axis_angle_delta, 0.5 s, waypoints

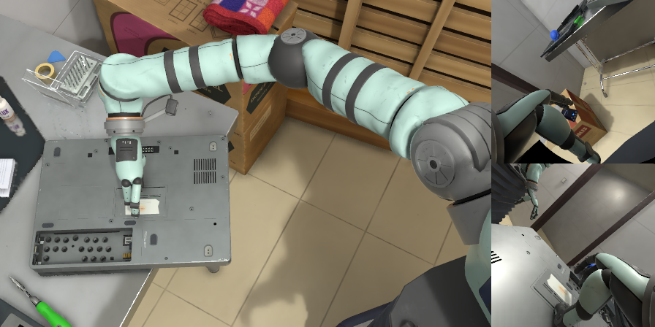R 500 -444 47, 13 38 -91, 27 87 41, 40, tips 13 4 98, 13 76 99, 5 37 62. L 279 -26 -26, 0 0 -100, -100 0 0, 81, tips 13 10 103, 18 -89 104, 3 -89 105. Camera 453 -37 949, -15 -41 -90, -94 34 0

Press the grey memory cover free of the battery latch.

right position: -0.1 0.4 0.2; rotation: 0.97 -0.23 0.12 1.0; gripper: 4.0; thumb: 0.0 0.1 -0.1; index: 0.0 0.0 0.0; middle: 0.0 0.0 0.0
left position: 0.0 0.0 0.0; rotation: -0.55 -0.84 0.07 0.4
